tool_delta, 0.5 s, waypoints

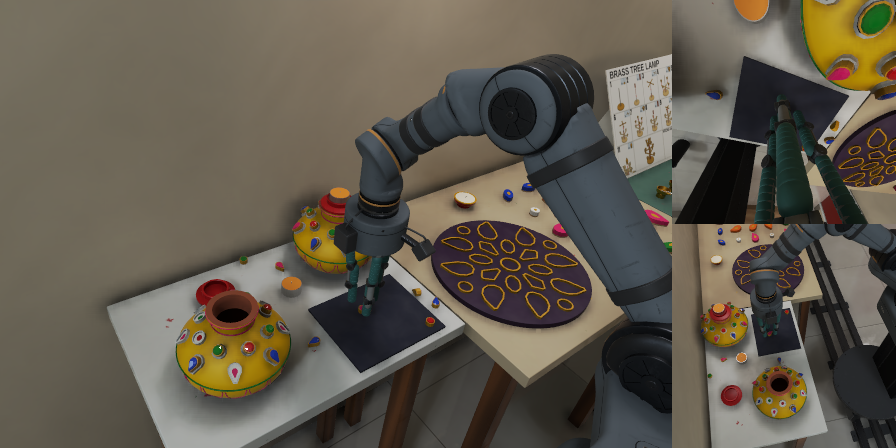R 96 629 642, 0 100 0, -13 0 99, 30. Base. Camera 1426, 4 59 81, 100 -7 0

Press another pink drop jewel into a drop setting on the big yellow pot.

R502500514500500499500 B500500500
